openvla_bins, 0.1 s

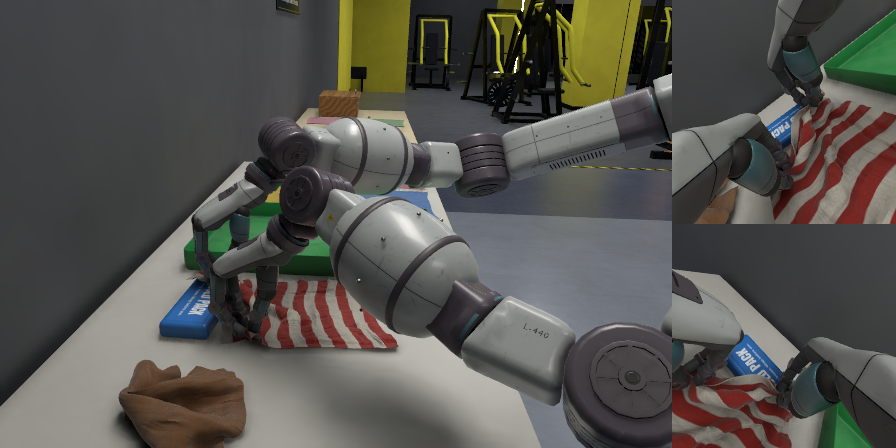R -202 84 1033, -3 94 34, -98 4 -20, 0, tips 23 57 152, 31 74 154, 6 56 152. L -142 157 917, -3 95 32, 98 9 -17, 0, tips 21 -48 155, 31 -67 156, 6 -65 154. Base. Camera 465, 2 -95 -32

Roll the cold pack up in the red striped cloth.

128 128 128 128 128 128 0 128 128 128 128 128 128 128 128 128 128 125 127 128 128 128 0 128 128 128 128 128 128 128 128 128 128 128 128
